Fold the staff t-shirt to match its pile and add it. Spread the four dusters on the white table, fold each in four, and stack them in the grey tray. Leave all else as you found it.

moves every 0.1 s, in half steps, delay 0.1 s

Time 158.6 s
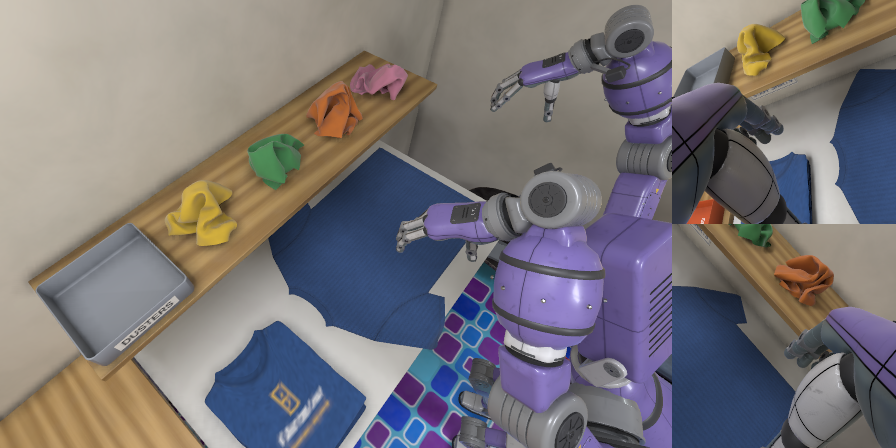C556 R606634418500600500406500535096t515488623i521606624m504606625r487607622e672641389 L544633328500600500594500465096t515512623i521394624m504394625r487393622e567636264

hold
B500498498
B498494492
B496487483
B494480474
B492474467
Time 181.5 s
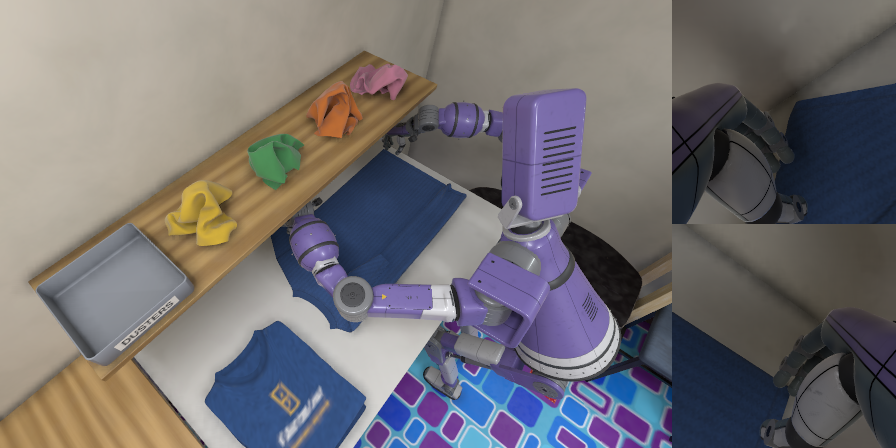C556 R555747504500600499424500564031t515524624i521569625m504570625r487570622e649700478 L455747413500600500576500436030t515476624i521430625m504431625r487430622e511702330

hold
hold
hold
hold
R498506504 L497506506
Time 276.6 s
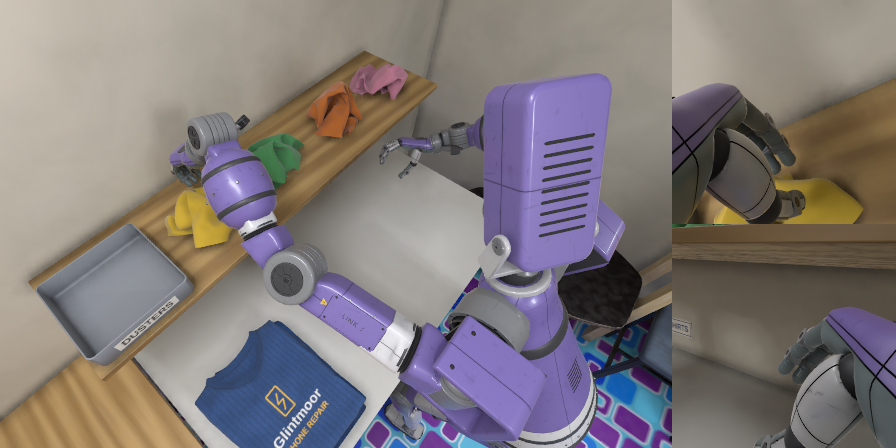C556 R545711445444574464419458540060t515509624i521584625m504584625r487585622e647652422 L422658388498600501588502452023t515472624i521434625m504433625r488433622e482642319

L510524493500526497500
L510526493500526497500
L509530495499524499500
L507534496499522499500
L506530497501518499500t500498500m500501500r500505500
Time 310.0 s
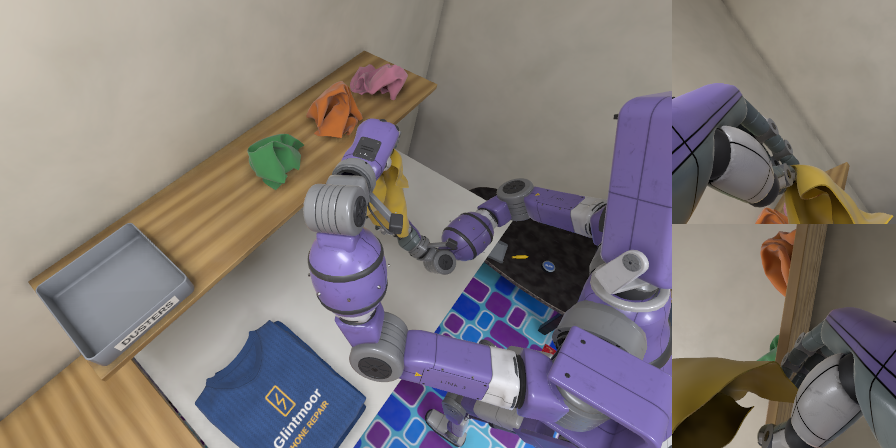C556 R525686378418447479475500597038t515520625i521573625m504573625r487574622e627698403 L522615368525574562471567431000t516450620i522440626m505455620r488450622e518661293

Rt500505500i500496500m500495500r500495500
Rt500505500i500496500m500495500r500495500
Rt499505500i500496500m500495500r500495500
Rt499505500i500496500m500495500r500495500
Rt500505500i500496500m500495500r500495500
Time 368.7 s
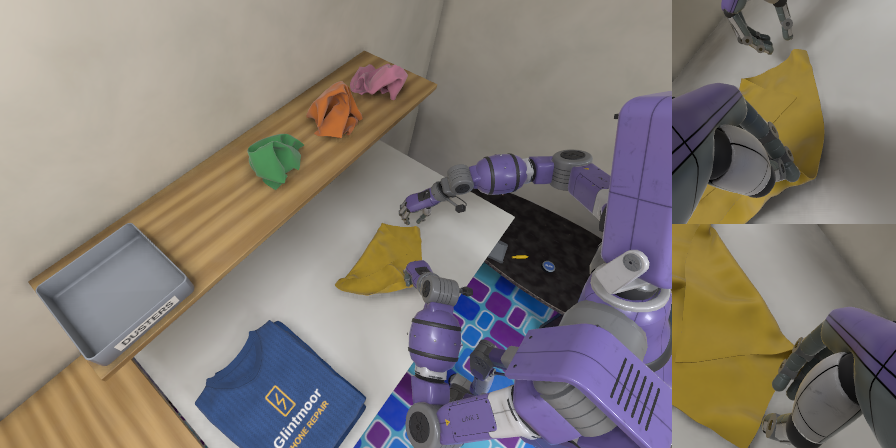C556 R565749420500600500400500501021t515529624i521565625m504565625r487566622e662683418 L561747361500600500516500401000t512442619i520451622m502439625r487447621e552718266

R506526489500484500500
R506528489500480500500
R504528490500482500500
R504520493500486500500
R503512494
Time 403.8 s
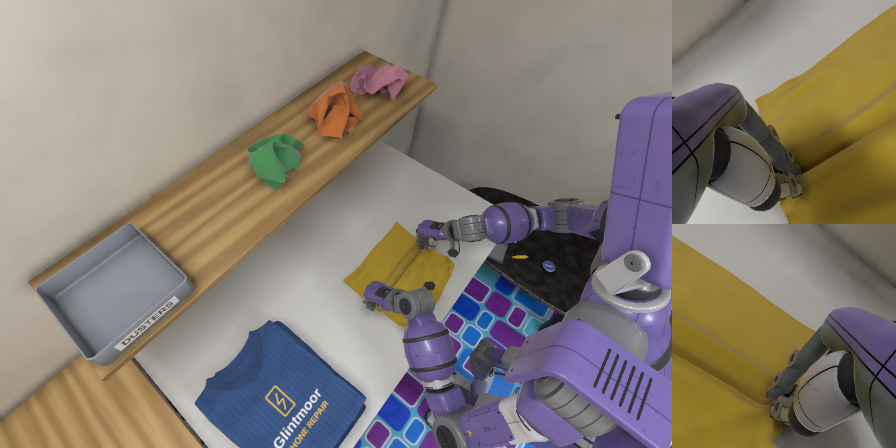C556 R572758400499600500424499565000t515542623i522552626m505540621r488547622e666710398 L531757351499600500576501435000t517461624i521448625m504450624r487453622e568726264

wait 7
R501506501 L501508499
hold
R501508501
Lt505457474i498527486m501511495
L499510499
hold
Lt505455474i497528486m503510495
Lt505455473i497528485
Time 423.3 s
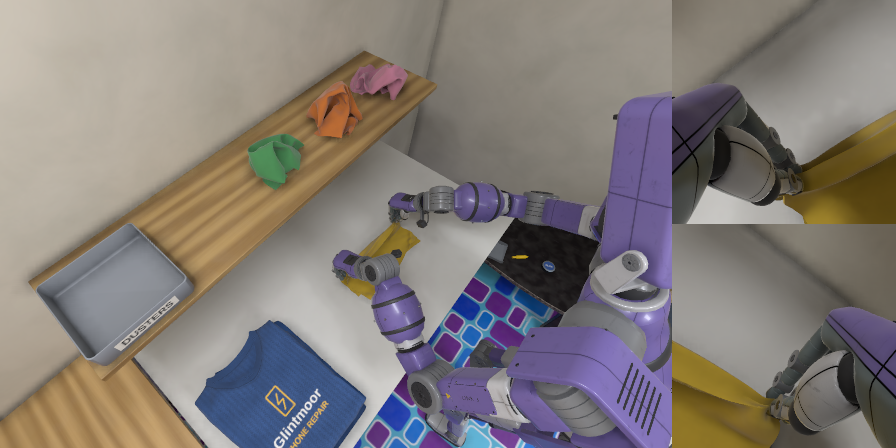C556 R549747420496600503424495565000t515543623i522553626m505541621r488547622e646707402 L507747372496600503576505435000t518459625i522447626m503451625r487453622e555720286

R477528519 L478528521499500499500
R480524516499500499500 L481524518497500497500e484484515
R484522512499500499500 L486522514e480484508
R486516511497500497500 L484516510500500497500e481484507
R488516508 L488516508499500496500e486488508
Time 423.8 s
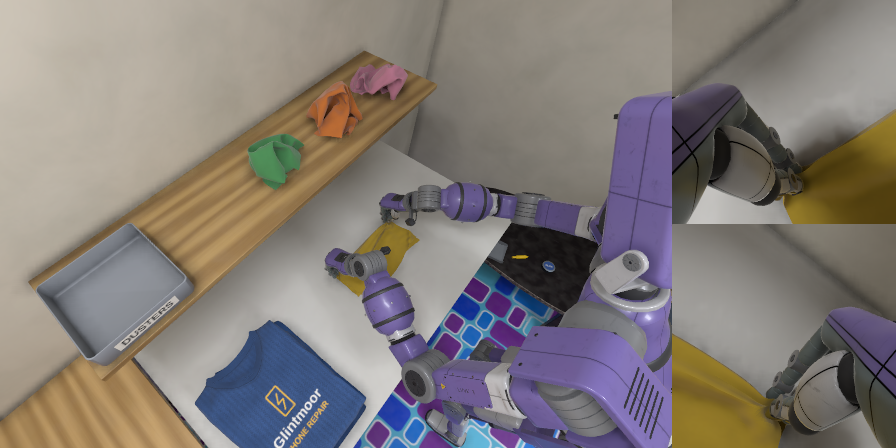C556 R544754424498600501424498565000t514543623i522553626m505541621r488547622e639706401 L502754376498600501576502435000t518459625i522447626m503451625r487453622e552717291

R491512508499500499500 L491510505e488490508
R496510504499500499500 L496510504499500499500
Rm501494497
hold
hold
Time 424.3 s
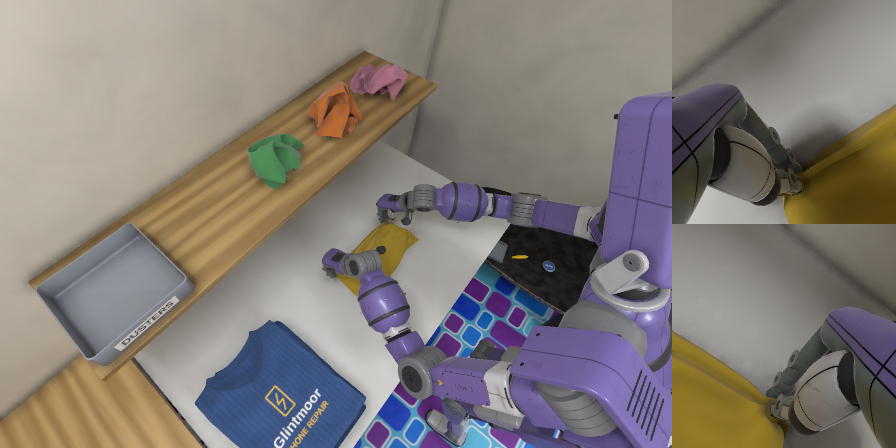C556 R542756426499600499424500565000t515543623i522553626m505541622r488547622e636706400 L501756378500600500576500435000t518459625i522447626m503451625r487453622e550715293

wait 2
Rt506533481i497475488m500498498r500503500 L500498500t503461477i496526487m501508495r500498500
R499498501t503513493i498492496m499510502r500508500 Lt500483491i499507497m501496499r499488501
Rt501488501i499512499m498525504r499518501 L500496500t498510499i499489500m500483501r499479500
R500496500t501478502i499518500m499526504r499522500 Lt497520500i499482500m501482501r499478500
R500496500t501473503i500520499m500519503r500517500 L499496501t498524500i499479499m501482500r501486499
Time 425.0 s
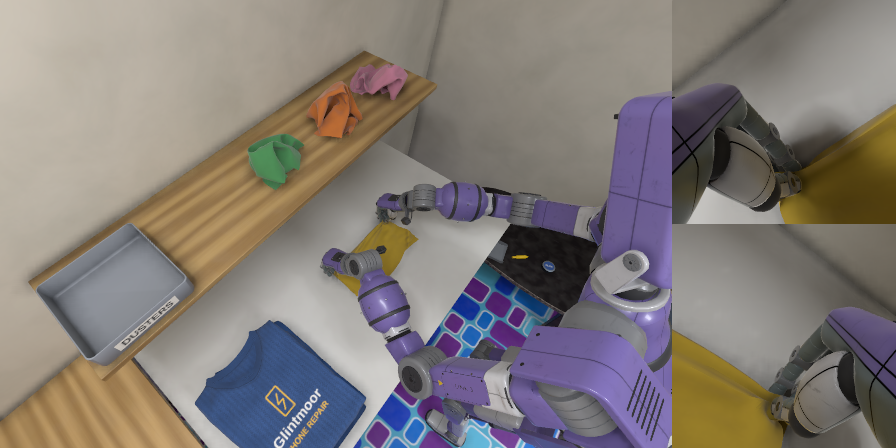C556 R542756426499600500424500565001t515541622i521558626m503555624r487559622e636706400 L501755378500600501576500435003t517460623i522443626m504441625r486438622e550715293

R500496500t500484501i500511499m501512500r501510499 L499496501t499515501i499488499m501489500r501493499
R499494501t500495500i500503499 L499494501t500505500i500497499m500495500
R499494501t500501500i500499500 L500494500
R499492501 L499492501t500499500
R500492500i500499500 L499492501
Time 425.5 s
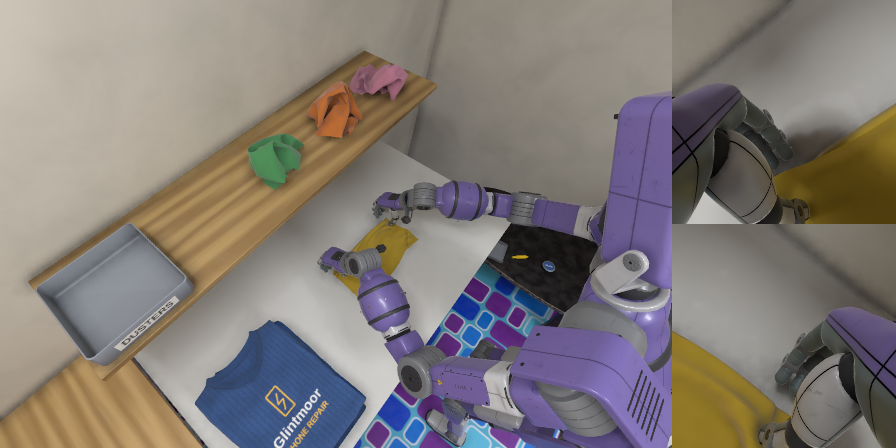C556 R542754426499600500424500565037t515521624i521573625m504572625r488573621e636705400 L501754378500600501576500435037t515479624i521427625m504428625r487427621e549714293

R499488501 L499488501
R497484503 L499484501
R497478503 L497478503
R497474503 L496474504
R496470504 L496470504
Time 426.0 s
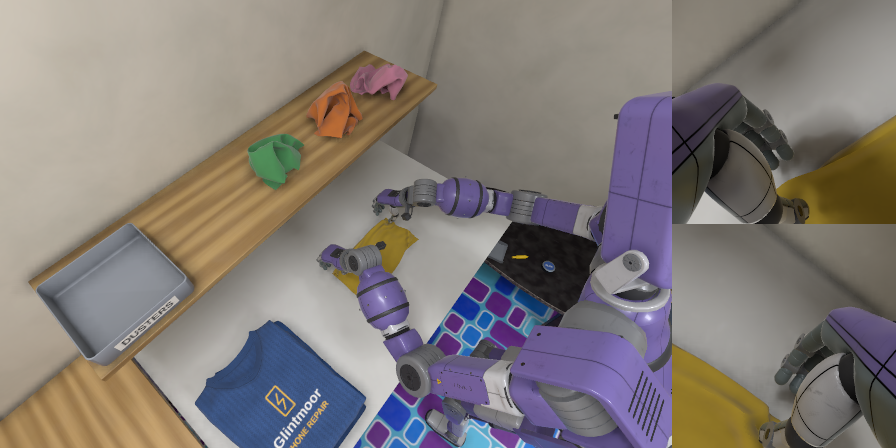C556 R541750426499600500424500565036t515521625i521572625m504573625r488573621e635704401 L500750378500600501576500435036t515479624i521428625m504428625r487427621e549713294

R496472504 L496472504
R496482501 L497482503
L499492501
hold
hold
R503496500500494500500 L503496494500506500500
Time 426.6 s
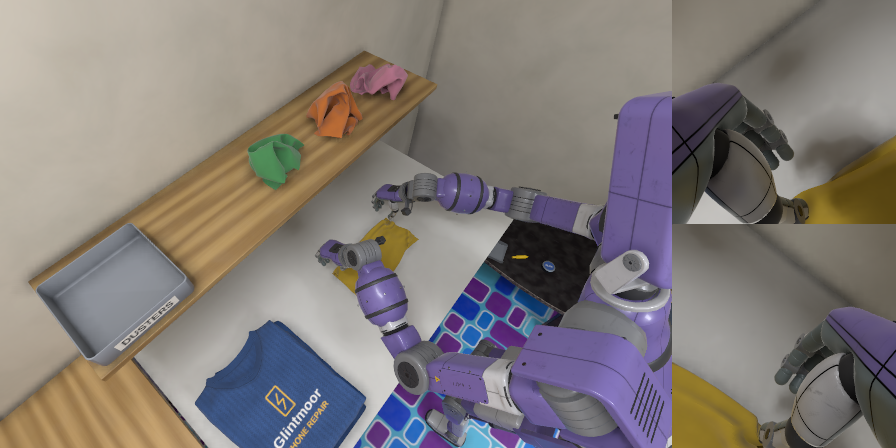C556 R541745427499600500424500565036t515521625i521572625m504573625r488573621e634702402 L499745379500600500576500435036t515479624i521428625m504428625r487427621e547712295

R504490502500486500500 L507490490500514500500
R507482502501478499500 L510482485500524500500
R508478500501472499500 L513478482500530500500
R507478499500468500500 L516478482500532500500
R506480497500466500500 L517482483499534499500
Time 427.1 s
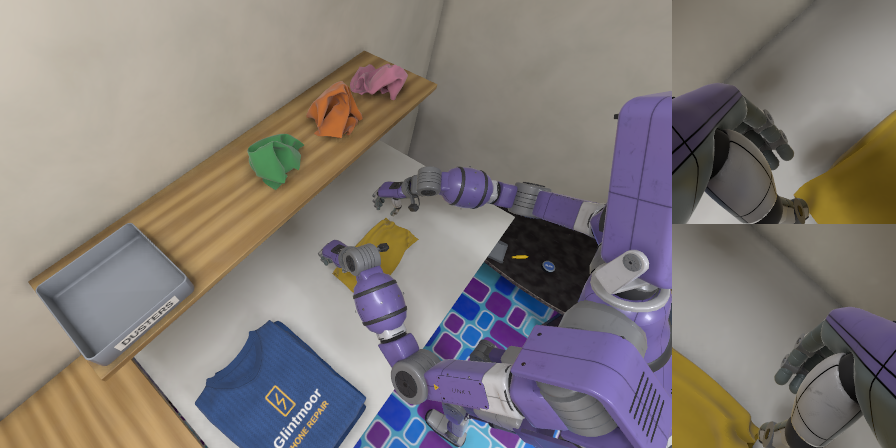C556 R542742427500600500414500551036t515521625i521572625m504573625r488573621e637700405 L502742376500600500563501423036t515479624i521428625m504428625r487427621e545712290

R506484497500468500500 L517486483499534499500
R506488497500468500500 L519488482500534500500
R503494497499468499500 L520494484500532500500
R502498496499466499500 L519498485500532500500
R502500493500466500500 L522500488500532497500
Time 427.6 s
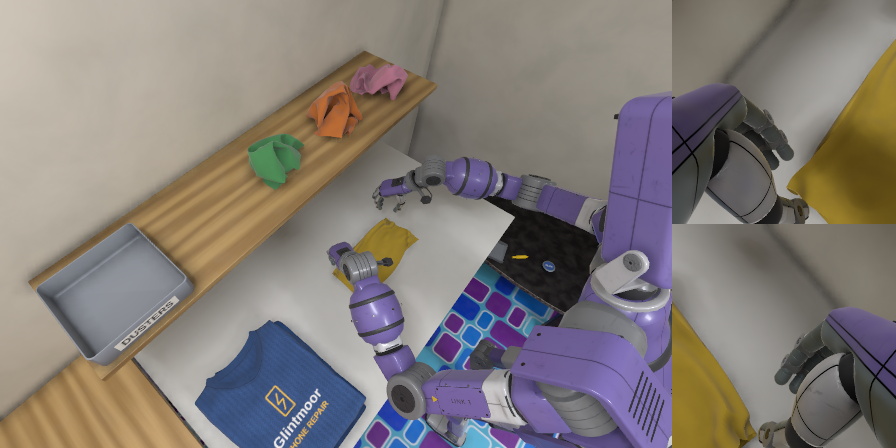C556 R543739426500600500403500524036t515521625i521572625m504573625r488573621e640697408 L507739371499600500538500408036t515479624i521428625m504428625r487427621e542711283

R502500493500466500500 L523500489500534497500
R499500490500468500500e496486507 L526498492500534500500
R496500487499468501500 L524498494500532500500
R495500486499468501500 L528500495500532500500
R492500483500468500500 L530502497499532499500
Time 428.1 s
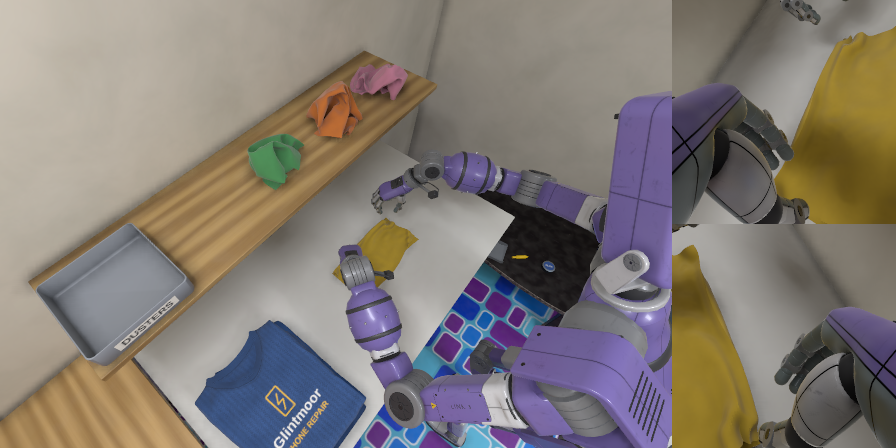C556 R543739424500600500400500494036t515521625i521572625m504573625r488573621e639694410 L513739369500600500509500400036t515479624i521428625m504428625r487427621e540709279

R491500481500466500500 L531500498499534499500
R489502480499466499500 L533500499501534499500
R488500478499468499500 L534500501501534499500
R489500477500468500500 L534500501500532500500
R491500481500474500500 L528500504500526500500
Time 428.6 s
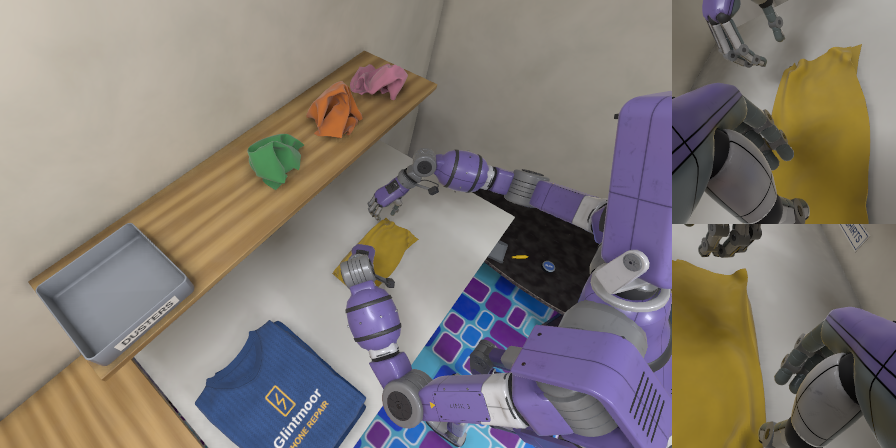C556 R540739418500600500406500465036t515521625i521572625m504573625r488573621e633692409 L521739369500600500479500402036t515479624i521428625m504428625r487427621e539708279

R493500487500480500500 L523500503500520500500
R496500493
hold
R500500500500500500500 L500500500499500499500
hold
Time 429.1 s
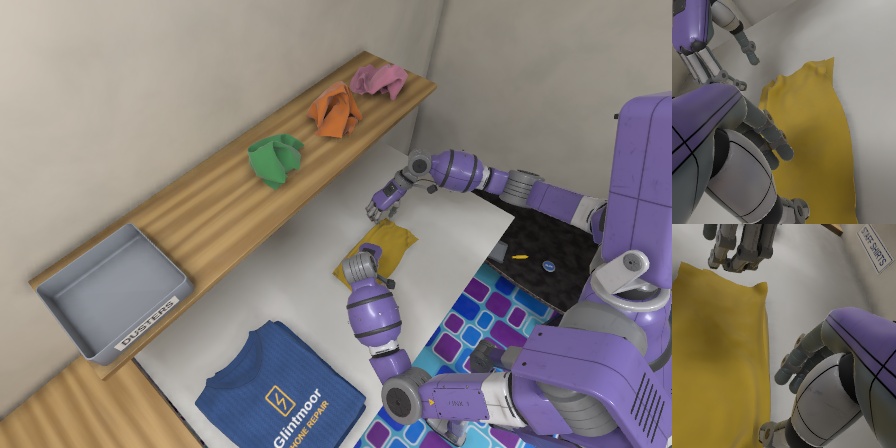C556 R539739416500600500411500454036t515521625i521572625m504573625r488573621e629691408 L525739369500600500468500405036t515479624i521428625m504428625r487427621e538708280

hold
R489504488500498500500 L510506510500504500500
R478508477500494500500 L519510520500510500500
R466512464500490500500 L530516532500516500500
R460516458500490500500 L539520538500520500500
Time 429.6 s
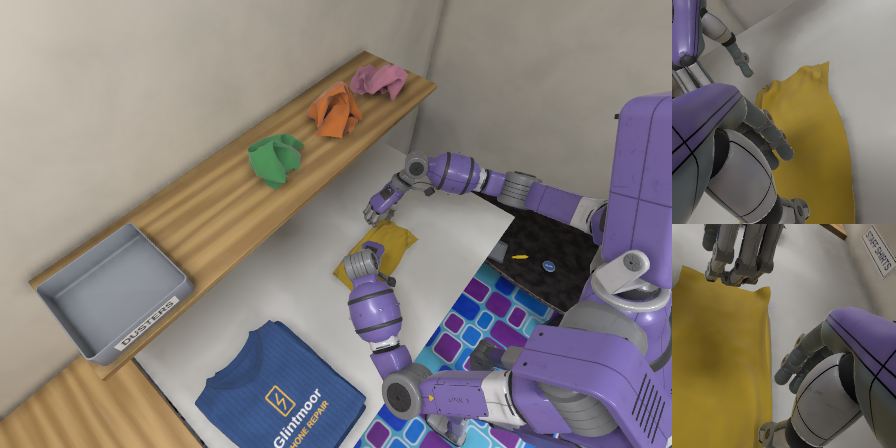C556 R536740413500600500412500452036t515521625i521572625m504573625r488573621e627692407 L528740372500600500463500407036t515479624i521428625m504428625r487427621e539708282

R460520455500488500500 L540522539500522500500
R466520461503488500500 L534520536501522501500
R470522468501488501500 L529522530503524500500
R477522475500488500500 L522522523501522499500
R483520483500490500500 L515522516500516500500
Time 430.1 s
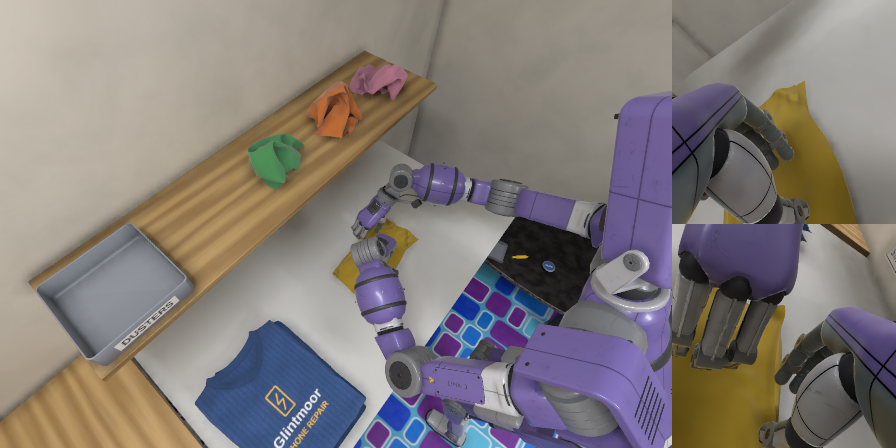C556 R527745403500600500418500443036t515521625i521572625m504573625r488573621e616692400 L537746381500600500445500416036t515479624i521428625m504428625r487427621e541708292

R489520488500494500500 L510524510500512500500
R493522493500496500500 L507524507
R496524496 L506522506500504500500
R496524496 L504524504
R499524496 L503524503500502500500
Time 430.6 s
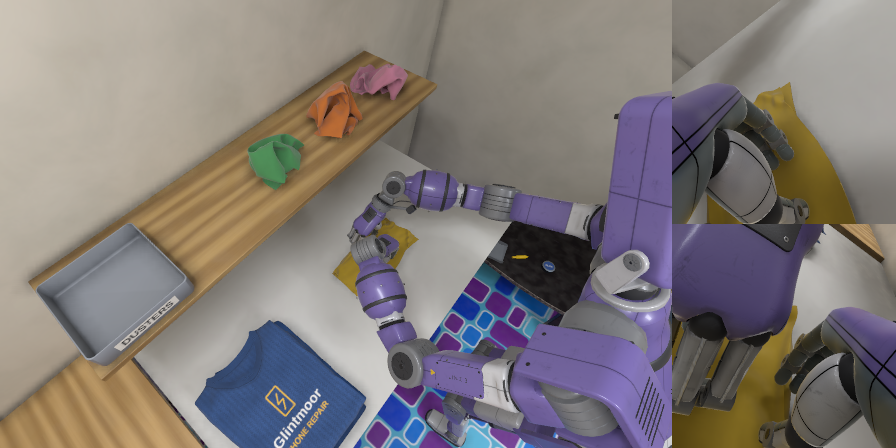C556 R525751401500600500421500439036t515521625i521572625m504573625r488573621e610691396 L539752383500600500439500421036t515479624i521428625m504428625r487427621e543708296

R497520497500498500500 L503520503500502500500
R499516499 L501514501500502500500
L500508500
hold
hold
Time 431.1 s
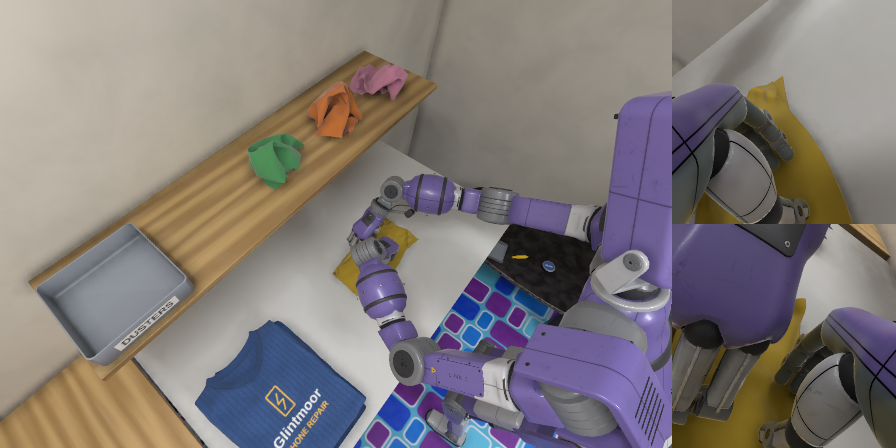C556 R524755400500600500422500438036t515521625i521572625m504573625r488573621e608692393 L539756384500600500438500422036t515479624i521428625m504428625r487427621e544708297

hold
R500502500 L500502500
R500506500 L500504500
R500508500 L500508500
R500508500 L500508500
R500506500 L500508500
R500506500 L500508500
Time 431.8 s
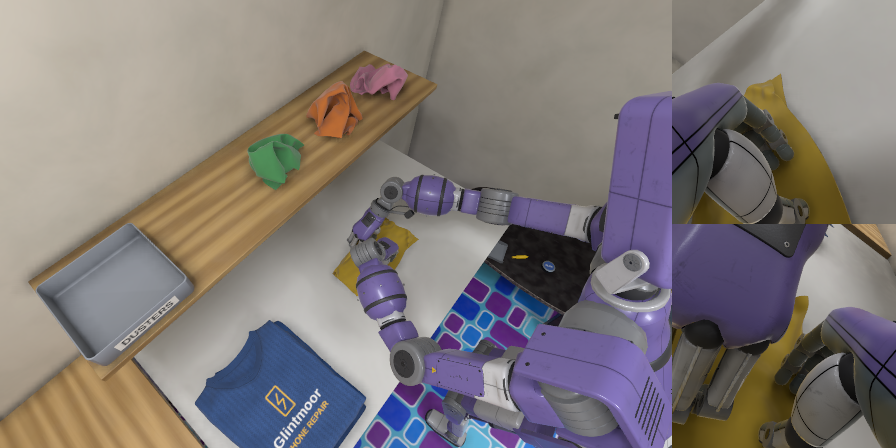C556 R524756400500600500422500438036t515521625i521572625m504573625r488573621e608692393 L539757384500600500438500422036t515479624i521428625m504428625r487427621e545709298

R500508500 L500508500
R500510500 L500510500
R499508501
R499508501 Lt500499500
R500510503
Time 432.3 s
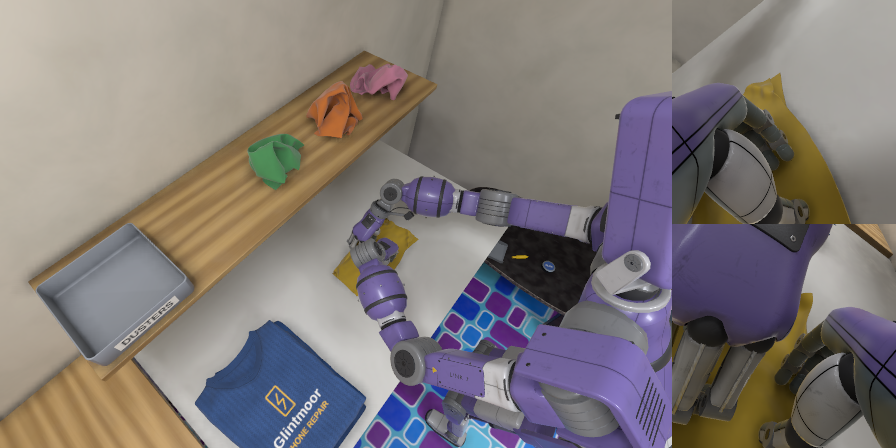C556 R524757400500600500422500438036t515521625i521572625m504573625r488573621e607692392 L539757384500600500438500422036t515479624i521428625m504428625r487427621e545709298

Rt499500500 L500508500
R501508501
Lm500499501
Rt498501500m501500501 Lt500498501
hold
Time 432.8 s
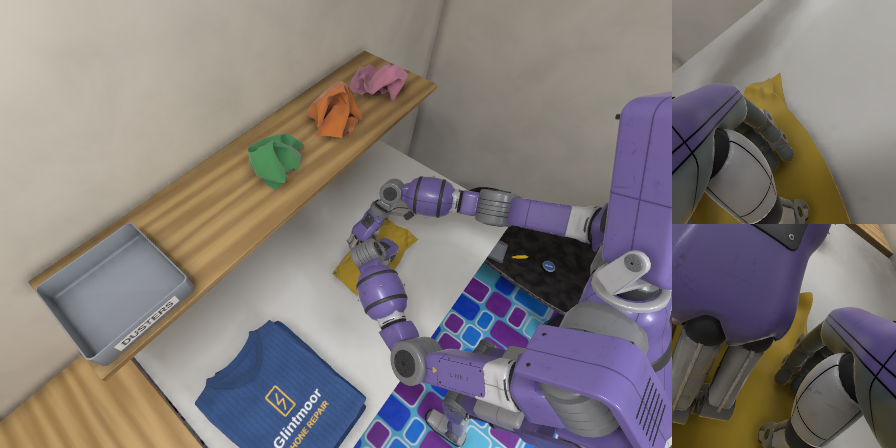C556 R524758400500600500422500438036t516521624i521572625m504572625r488573621e606692392 L539757384500600500438500422036t515479625i521428625m504428625r487427621e545709298

Lt500498500i499499500
hold
R501508501500500500500i500501501
hold
Lt500498500i500499501
Rt499505500i500495500m500495500r500495500 Lt500494500i501504500m500505500r500504500
Rt500505500i500493500
Rt500505500m500494500 Lt500494500i500506500m500505500r500504500
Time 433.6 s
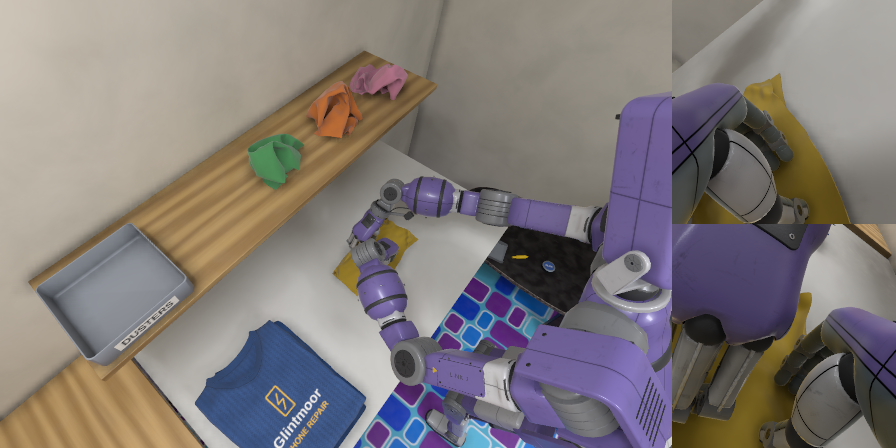C556 R524757400500600500421500438034t515522625i521571626m504571626r488572621e607692392 L539757384500600500438500422034t515478625i521428626m504429626r487428621e545709298

Rt500505500i500493500m499495500r500495500 Lt500494500i500505500m500505500r500504500
Rt500505500i500493500m499495500 Lt500494500i500505500m500505500r500504500
Rt500506500i500493500m500494500r500495500 Lt501494500i500506500m500506500r500504500
Rt500506500i500492499m500494500r500495500 Lt501494500i500505500m500506500r500504500
Rt499506500i500492499m500494500r500495500 Lt501493500i500505500m500506500r500504500
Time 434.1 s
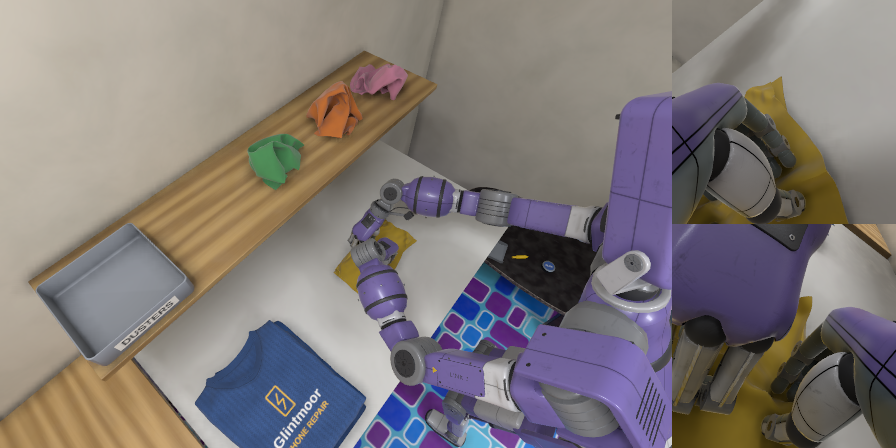C556 R524757400500600500422500438019t516528625i521562626m504563626r488564621e607692392 L539757384500600500438500422020t514472625i521436625m504437626r487435621e545709298

Rt499506499i500492499m500494499r500495500 L500508497t501493500i500506500m500506500r500504500
Rt499507500i500494500m500494500r500495500 Lt500493500i500506500m500506500r500504500
R500508500t499502499i500494499m500495500r500495500 Lt500493499i500506499m500506499r500504500
Ri500493498m500495500r500495500 Lt500492499i500507500m500507499r500504500
Rm500494499r500495500 Lt501496499m500507499r500504500
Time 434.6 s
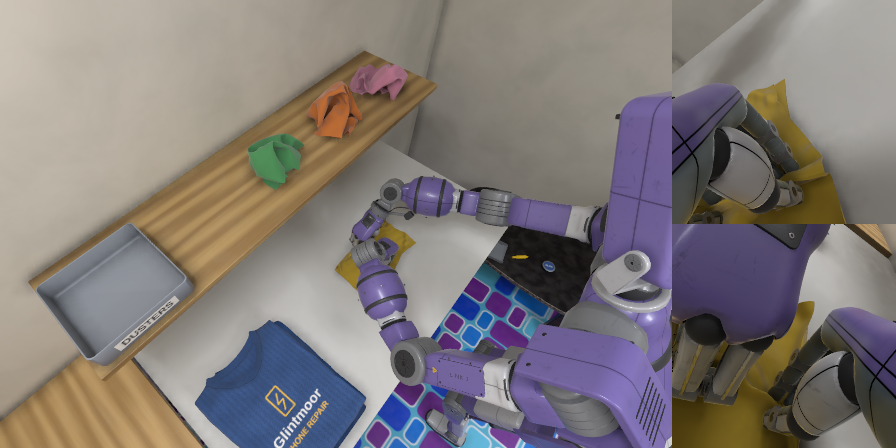C556 R524757400500600500421500438005t516533625i521552626m504554626r488556622e607692392 L539757384500600500438500422006t514465626i521443626m504444626r487441621e545709298

Ri500496499m500495500r500495500 L499510499i500507499m501502499r500504500
Rt500510498m500499499r500494500 Lt502488496i500508497m501504498r500507500
Rt502527490i498488494m501495496r500495500 Lt504470488i499516493m501508496r500508500
R501508501t505541480i497479489m501490494 Lt506457477i497524487m501513493
Rt506543475i498475486m501488493 Lt507453473i495526486m501514492
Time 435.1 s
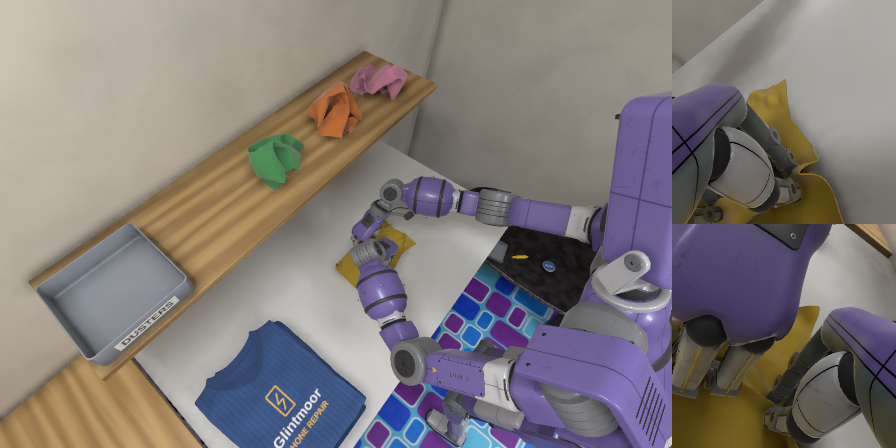C556 R524758400500600500422500438000t515534624i520549625m504549624r488548622e607692392 L539757384500600500438500422000t515463625i523449626m504447626r487449622e545709298

R500508503t506542476 Li493524487
Li495526486
Rt505542476i497474486m500487493
Li497528485m503515492
hold
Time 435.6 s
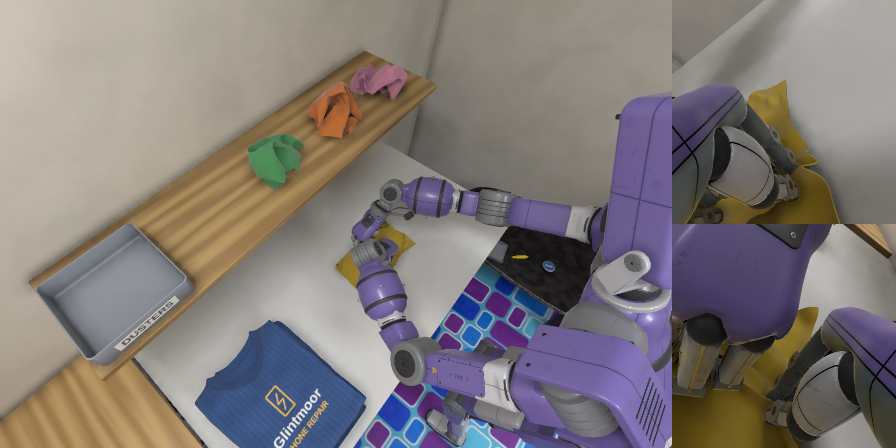C556 R524758400500600500421500438000t516537624i521550625m505549625r488547622e607692392 L539757384500600500438500422000t513461625i522448626m502448625r487451622e545709298

Rt505543475i497473485m501487493
L500510500t509454472
R501510501
hold
hold
R501508501
hold
L500508500
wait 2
L501508499500500500500
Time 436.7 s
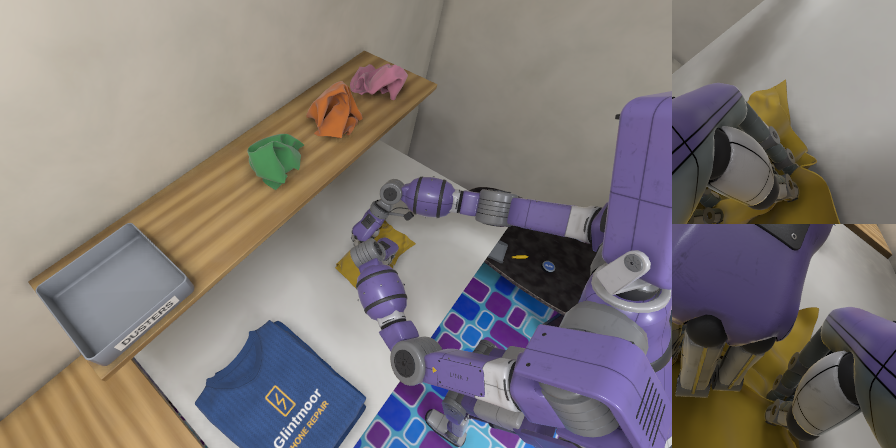C556 R524758400500600500422500438000t516537624i521550625m505548625r488547622e607692392 L539757384500600500438500422000t512461625i521448626m501448625r487451622e545709298

hold
hold
R503504503 L499504499
R503498500 L500498497
R503488500 L500486497
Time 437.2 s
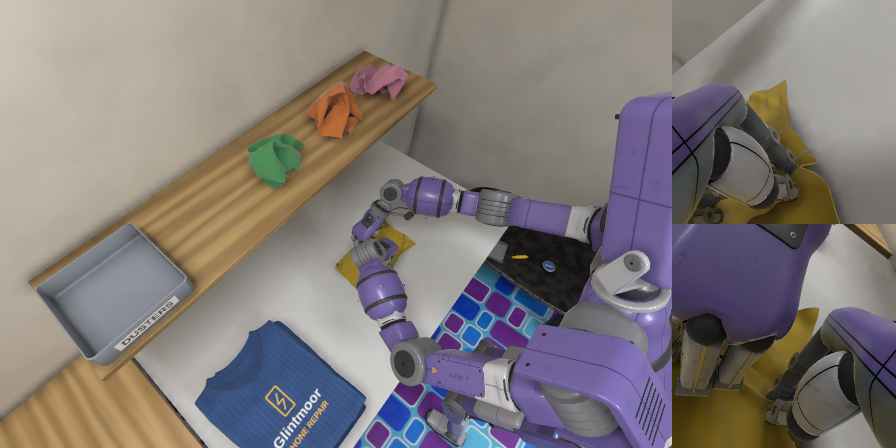C556 R524757400500600500422500438000t516537624i521550625m505548625r488547622e607692392 L539757384500600500438500422000t512461625i521448626m501448625r487451622e545709298

R503474497 L502474496
R503464494 L502464493
R503460489 L502460490
R503454486 L502454487
R502448482 L503448483
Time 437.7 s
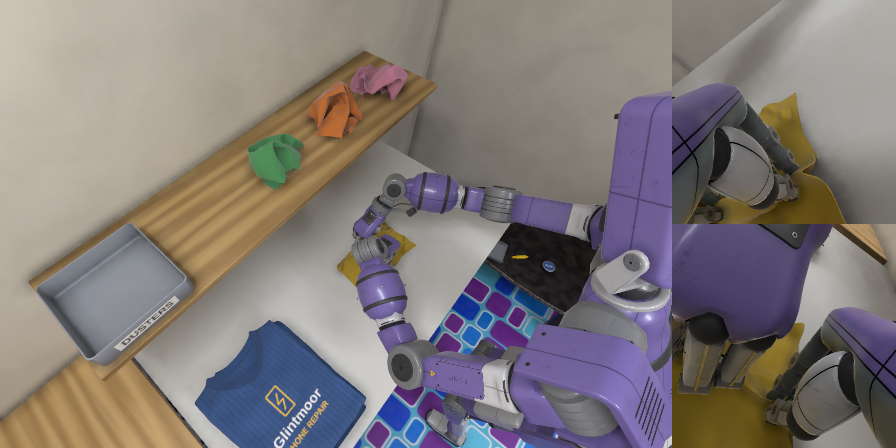C556 R525750398500600500421500438000t516537624i521550626m505548625r488547622e611693395 L540749382500600500438500422000t512461625i521448626m501448625r487452622e543708296

R502444479 L502442479
R502442476 L502442476
R502444476 L502444476
R502450476 L502450476
R501454477 L501454477
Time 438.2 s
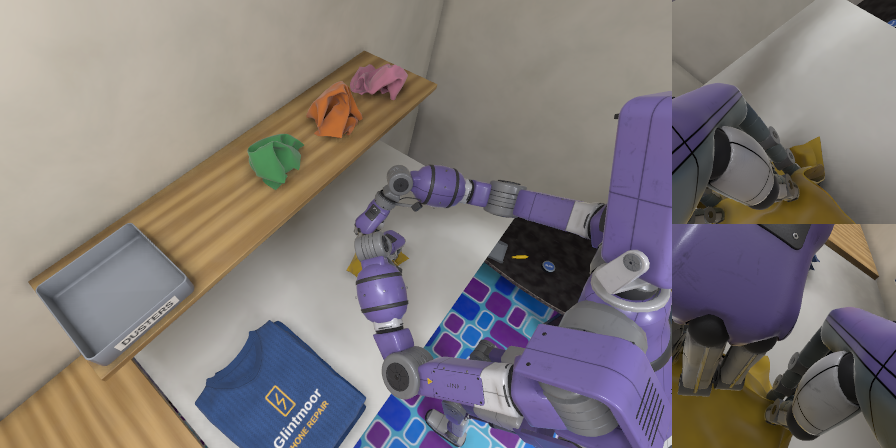C556 R525735393500600500421500438000t516537624i521550626m505548625r488547622e614692399 L540735376500600500438500422000t512461625i521448626m501448625r487452622e539706291

R501454477 L501454477
R499456476 L499456476
R501458475 L498456474
R498460474 L499460473
R498462474e496484507 L499462476
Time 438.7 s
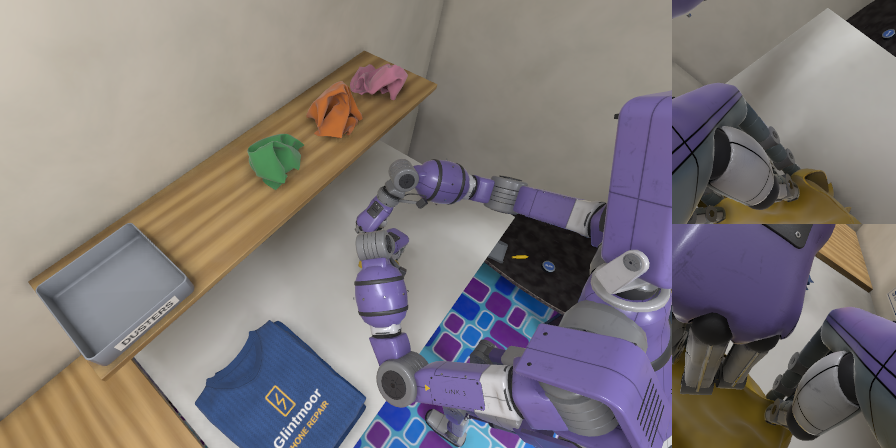C556 R525723387500600500421500438000t516537624i521550626m505548625r488547622e614689401 L540723370500600500438500422000t512461625i521448626m501448625r487452622e536703287

R498470477 L501470480
R499478484 L499478484
hold
R500496497 L500496497
hold
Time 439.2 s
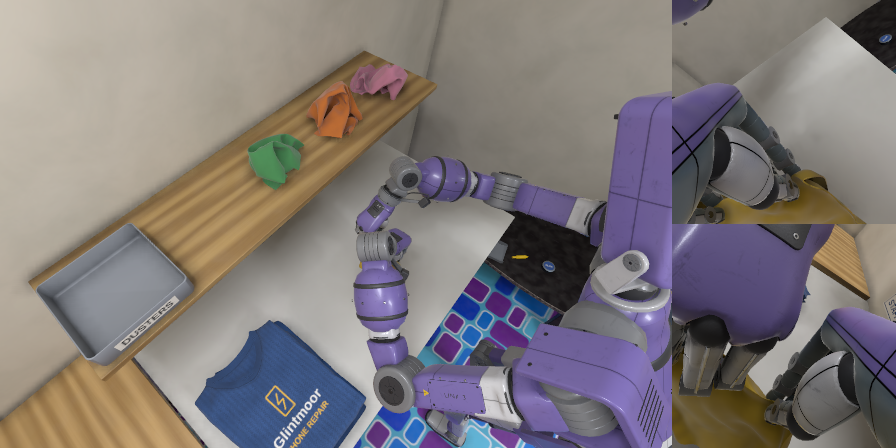C556 R525717382500600500421500438000t516537624i521550626m505548625r488547622e613686402 L540717366500600500438500422000t512461625i521448626m501448625r487452622e534702285

hold
hold
hold
hold
hold
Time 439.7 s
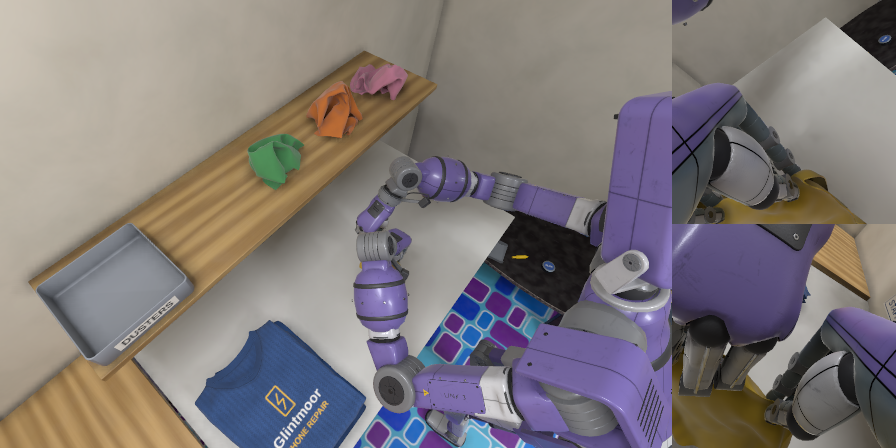C556 R525717382500600500421500438000t516537624i521550626m505548625r488547622e613687402 L540717366500600500438500422000t512461625i521448626m501448625r487452622e534702285

hold
hold
R503506494500498500500 L503506494
R507512485 L509514486500498500500
R509520475500496500500 L512522478500494500500
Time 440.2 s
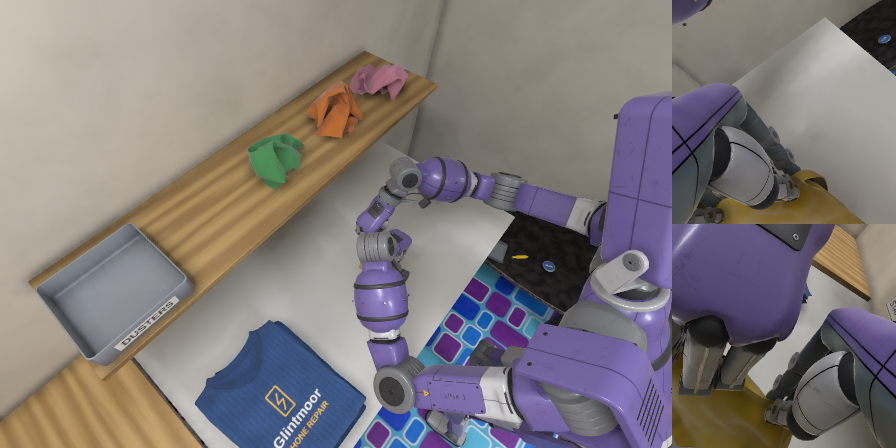C556 R525718382500600500422500437000t516537624i521550626m505548625r488547622e613687402 L540718365500600500438500422000t512461625i521448626m501448625r487452622e534702285

R511522471500494500500 L513524473500494500500
R506522469500492500500 L509522472500494500500
R501516472500494500500 L505518473500494500500
R495512472500494500500 L501514475500494500500
R494510473500496500500 L496510476500496500500
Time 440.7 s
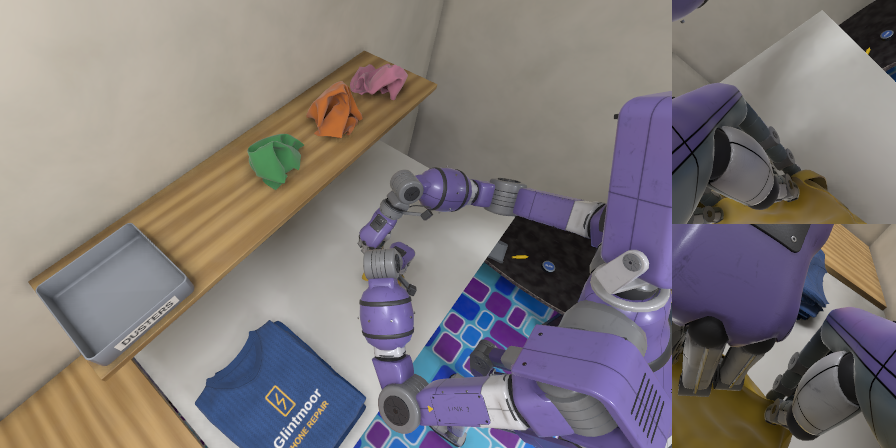C556 R527723374500600500425500434000t516537624i521550626m505548625r488547622e614691400 L543723359500600500442500419000t512461625i521448626m501448625r487452622e536706276

R491510473500496500500 L491508476500496500500
R488508473500496500500 L491508476500496500500
R485508473500494500500 L489508474500494500500
R487506474 L488506476
R487508474 L486508477497496500500
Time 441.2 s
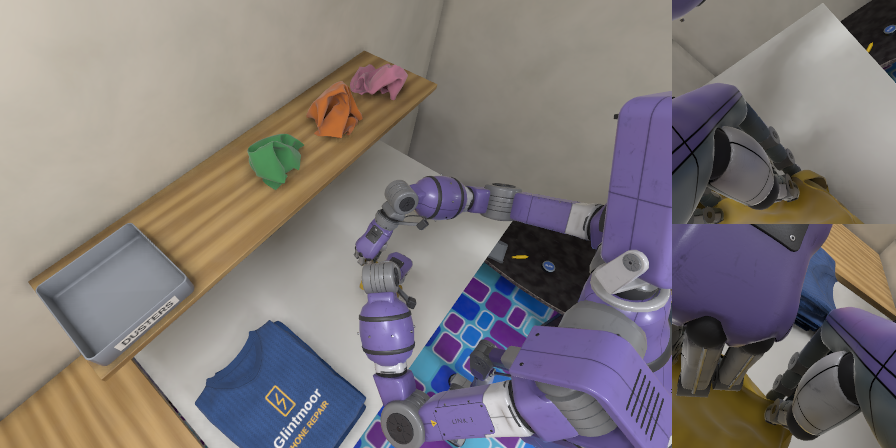C556 R524725367500600500428500430000t516537624i521550626m505548625r488547622e611691396 L540725352500600501446501416000t512461625i521448626m501448625r487452622e537706268

R485510476500498500500 L485510476
R484512474 L485512476500498500500
R484510474500498500500 L485510476
R484512474 L484512474500498500500
R485514476 L484514474
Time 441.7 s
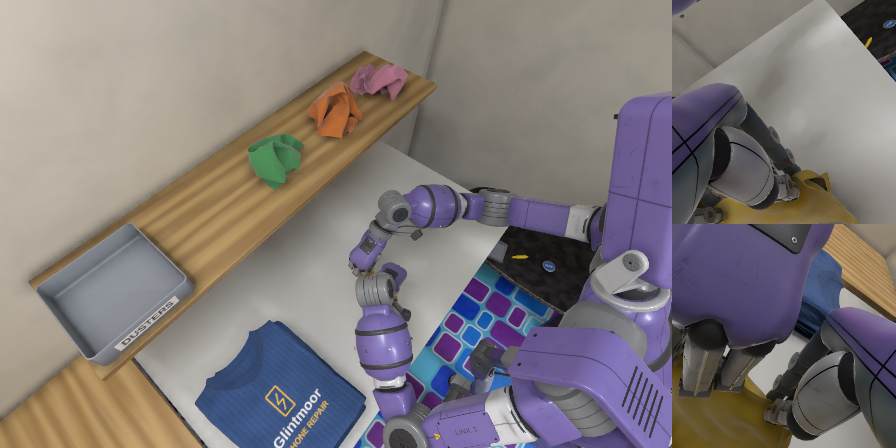C556 R520728360501600500429501429000t516537624i521550626m505548625r488547622e606692392 L537728346500600500447500415000t512461625i521448626m501448625r487452622e537706262

R484518477 L484520477
R484522477 L486522477
R488520481 L488520481
R492516486 L490516487
R496508493 L494508494
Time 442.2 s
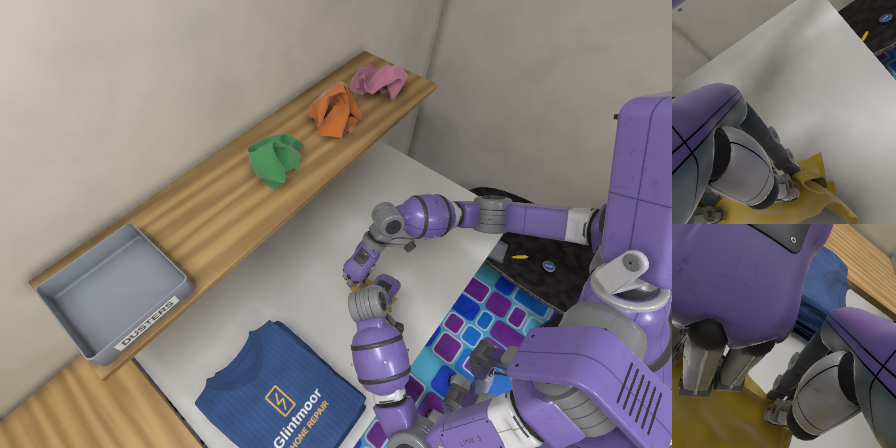C556 R516733355501600500429501429000t516537624i521550626m505548625r488547622e603693387 L533733341500600500447500415000t512461625i521448626m501448625r487452622e538705255

hold
hold
R499500501500498500500
hold
hold
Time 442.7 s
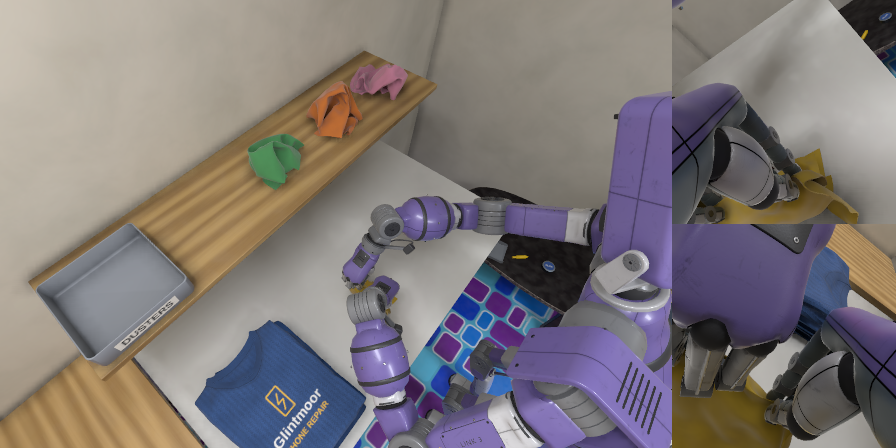C556 R516733354501600500430501429000t516537624i521550626m505548625r488547622e602693386 L532733340500600500447500415000t512461625i521448626m501448625r487452622e539705255

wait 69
R497502494 L496502493
R490504487 L490504487
R485506478 L485508478
R479508473e482488487 L481510474
R479514473e482482490 L479514473
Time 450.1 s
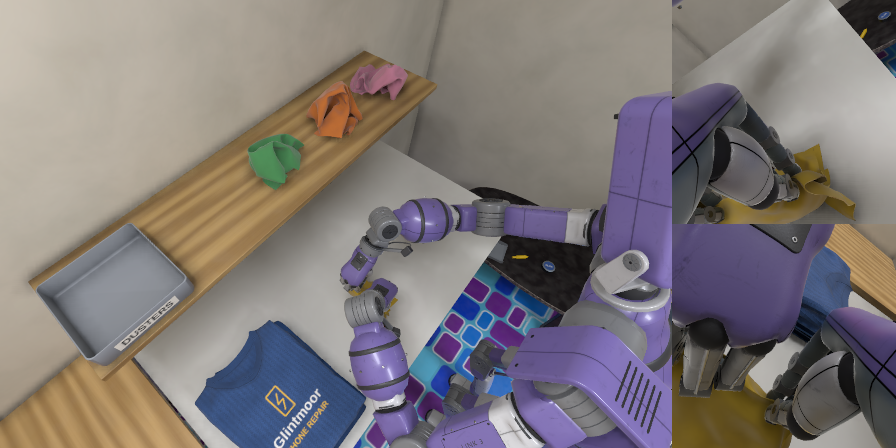C556 R514734352501600500430501429000t516537624i521550626m505548625r488547622e601692384 L531734338500600500447500415000t512461625i521448626m501448625r487452622e539705252

R479518473e481482485 L479518473
R481522474e483484485 L482522473
R485528476e483488485 L485528476
R485532478e486490483 L484532477
R485534478e484490477 L484534477
